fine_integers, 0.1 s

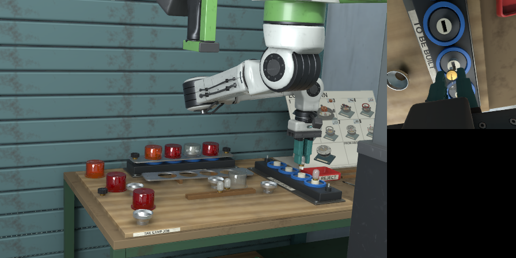R 598 -256 103, 0 0 -100, -4 -100 0, 18. Base. Camera -745 737 511, 89 -41 -20, -41 -91 5
59795,-25550,10261,31400,-571,-24,1835,0,0,0

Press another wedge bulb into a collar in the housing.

59820,-25943,9599,31402,8,-14,924,16,5,2
